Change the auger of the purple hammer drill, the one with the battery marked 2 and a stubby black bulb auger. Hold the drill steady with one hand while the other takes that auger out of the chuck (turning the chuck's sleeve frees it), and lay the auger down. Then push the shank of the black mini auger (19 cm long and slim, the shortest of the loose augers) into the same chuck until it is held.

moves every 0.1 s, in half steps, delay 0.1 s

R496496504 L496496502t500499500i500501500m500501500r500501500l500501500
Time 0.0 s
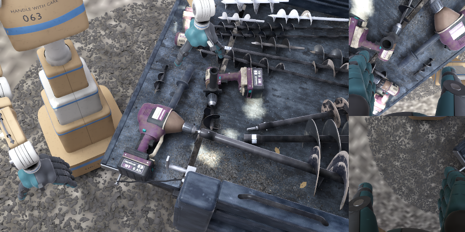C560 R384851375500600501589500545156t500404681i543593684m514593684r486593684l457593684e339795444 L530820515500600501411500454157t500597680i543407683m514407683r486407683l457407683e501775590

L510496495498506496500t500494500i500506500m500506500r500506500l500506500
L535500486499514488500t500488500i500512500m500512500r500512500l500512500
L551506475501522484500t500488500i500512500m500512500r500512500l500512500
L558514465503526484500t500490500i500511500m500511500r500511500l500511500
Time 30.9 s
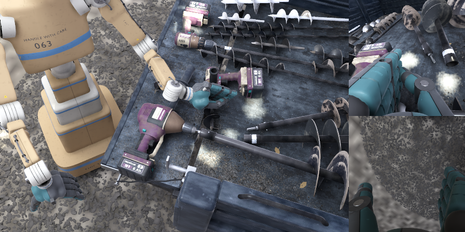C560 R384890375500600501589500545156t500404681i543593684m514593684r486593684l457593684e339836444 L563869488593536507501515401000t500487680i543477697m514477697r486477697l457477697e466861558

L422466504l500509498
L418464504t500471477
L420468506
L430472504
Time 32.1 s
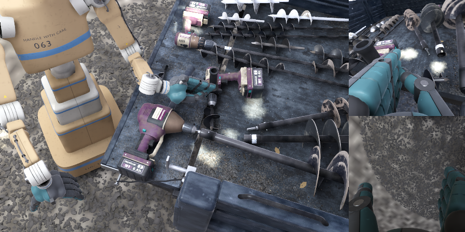C560 R384890375500600501589500545156t500404681i543593684m514593684r486593684l457593684e339835444 L543861489593535507502515401000t500486680i543475697m514475697r486475697l457475697e456867558

L560528503
L540526502
L520522501
L506518500498500502500
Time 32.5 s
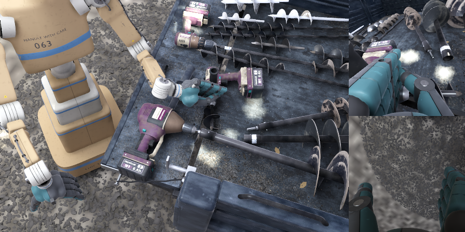C560 R385890375500600501589500545156t500404681i543593684m514593684r486593684l457593684e339836444 L555868490593535507502515401000t500486680i543475697m514475697r486475697l457475697e462864559

L500518502496500504500l500511498
L498524504494500506500m500508499r500508499l500513498
L500532504l500514497
L506536504496500504500l500516497
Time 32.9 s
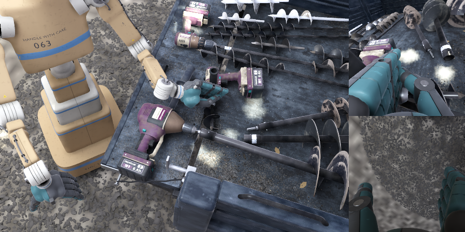C560 R384890376500600501589500545156t500404681i543593684m514593684r486593684l457593684e339835444 L556869490593536507502513401000t500486680i543475697m514475697r486475697l457475697e462864560

L512538503i500511498m500508499r500508499l500518496
L516540503494500504500l500520496
L514538505l500522495
L514538507494498502500l500523495
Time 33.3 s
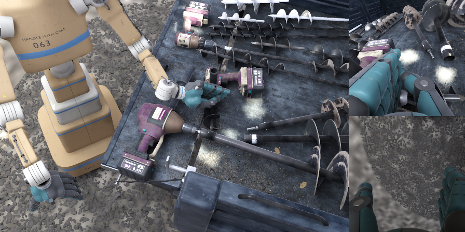C560 R384890375500600501589499545156t500404681i543593684m514593684r486593684l457593684e339835444 L558870489593536506501514401000t500486680i543475697m514475697r486475697l457475697e464863559

L516540505l500525494
L518540505492500500500l500527494
L516540507492500498500l500528493
L510538509l500530492
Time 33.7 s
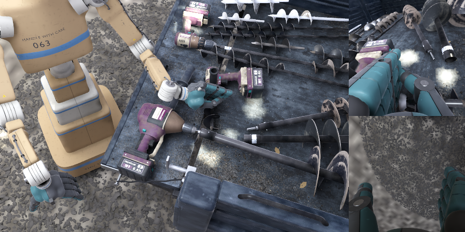C560 R384890375500600501589500545156t500404681i543593684m514593684r486593684l457593684e339835444 L562871489593536507501514401000t500486680i543475697m514475697r486475697l457475697e466861558

Ll500531492
Ll500532491
Ll500534490
Ll500535490
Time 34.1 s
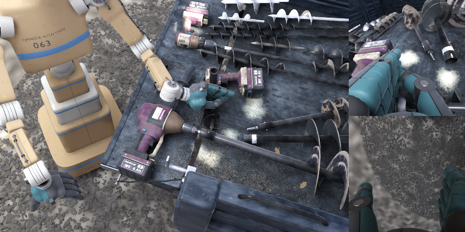C560 R384890375500600501589500545156t500404681i543593684m514593684r486593684l457593684e339835444 L563872489593535506501514401000t500486680i543476697m514476697r486476697l457476697e466861558

L497538510490498499500m500508499r500508499l500537489
L499544510l500538488
L501548510490496499500l500539487
L505554510490496497500l500541487
L512556509m500508499r500508499l500542486
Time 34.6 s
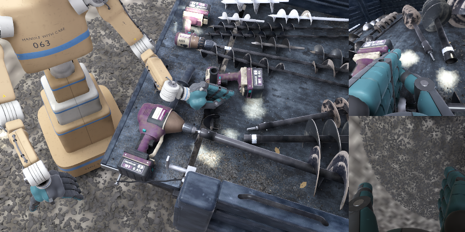C560 R383890375500600501589499545156t500404681i543593684m514593684r486593684l457593684e339835444 L563872489593536507502513401000t500487680i543476697m514476697r486476697l457476697e466861558

L512556509490498495500
L511556511l500543485
L509554511488498493500m500508499r500508499l500544485
L498498502500500500500
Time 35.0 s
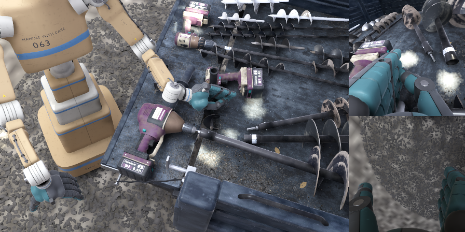C560 R384890375500600501589500545156t500404681i543593684m514593684r486593684l457593684e340835444 L566873488593535506501514401000t500487680i543476697m514476697r486476697l457476697e468860558

Lm500508499r500508499l500545484
Ll500545484
Ll500534490
Ll500536489
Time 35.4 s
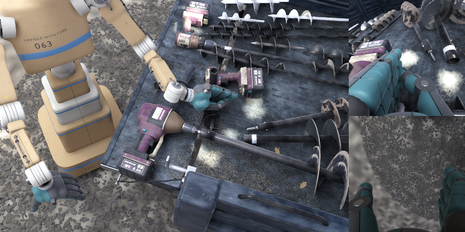C560 R385890375500600501589500545156t500404681i543593684m514593684r486593684l457593684e339836444 L566873488593537507501516401000t500487680i543477697m514477697r486477697l457477697e468860558

L492496504496498496500l500537488
L492488504496498496500l500538488
L486480503496498496500l500540487
L476474501l500541486
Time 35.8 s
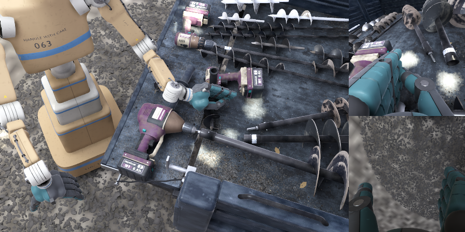C560 R384890375500600501589500545156t500404681i543593684m514593684r486593684l457593684e339836444 L565872488593535507502514401000t500487680i543477697m514477697r486477697l457477697e467861558

L464472500l500518496
L450472501l500511498
L436472501l500509498
L426468502m500507499r500507499
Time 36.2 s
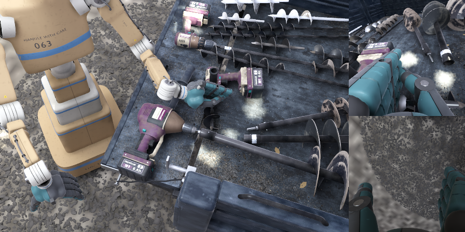C560 R384890375500600501589500545156t500404681i543593684m514593684r486593684l457593684e339835444 L556866488594534506502513401000t500487680i543476697m514476697r486476697l457476697e462864559

L422468504
L424470504m500508499r500508499l500510498
L438476505m500509499r500509499
L466484504
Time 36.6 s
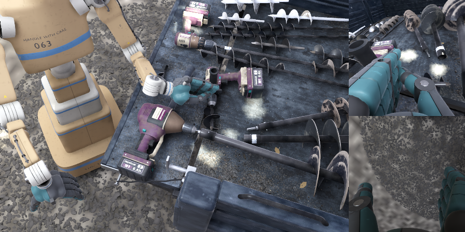C560 R384890375500600501589500545156t500404681i543593684m514593684r486593684l457593684e339835444 L540861489594534506502513401000t500486679i543475697m514475697r486475697l457475697e450869557

hold
Lm500506499r500506499
hold
hold
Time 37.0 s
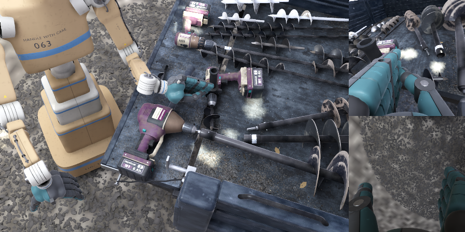C560 R384890375500600501589500545156t500404681i543593684m514593684r486593684l457593684e339835444 L538860489594534507502513401000t500486679i543475697m514475697r486475697l457475697e449869556

Lt500479485i500495500m500493500r500493500l500495500
Lt500501496m500499500r500499500
Lt500510498i500495500m500494500r500494500l500495500
Lt500510499i500495500m500492500r500492500l500495500
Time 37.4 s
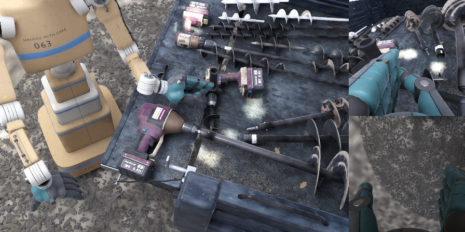C560 R384890375500600501589500545156t500404681i543593684m514593684r486593684l457593684e339835444 L538860489594534507502513401000t500486678i543471697m514471697r486471697l457471697e449869556

Lt500509499m500493501r500493501
Lt500509498i500495500m500493501r500493501l500495500
Lt500509498i500495500m500494500r500494500l500495500
Lt500508498i500495500m500494500r500494500l500495500
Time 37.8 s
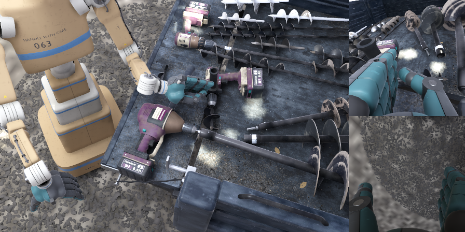C560 R384890375500600501589500545156t500404681i543593684m514593684r486593684l457593684e339835444 L538860489594534507502513401008t500497676i543464698m514464698r486464698l457464698e449869556

Lt500511501i500495500m500494500r500494500l500495500
Lt500513503i500495500m500494500r500494500l500495500
Lt500514504i500495500m500494500r500494500l500495500
Lt500514504i500495500m500495500r500495500l500495500
